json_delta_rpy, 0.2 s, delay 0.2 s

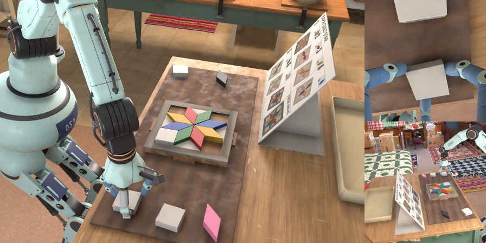R 398 -372 25, 4 4 -100, -70 -71 -6, 62, tips 0 -39 141, 33 20 141, -33 20 141. Base. Camera 639 -948 750, -16 77 -62, 97 23 4

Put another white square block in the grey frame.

{"arm": {"position": {"x": 23.3, "y": 32.3, "z": 20.1}, "rotation": {"roll": 0.3, "pitch": -0.4, "yaw": 9.5}, "grip": 0.33}}
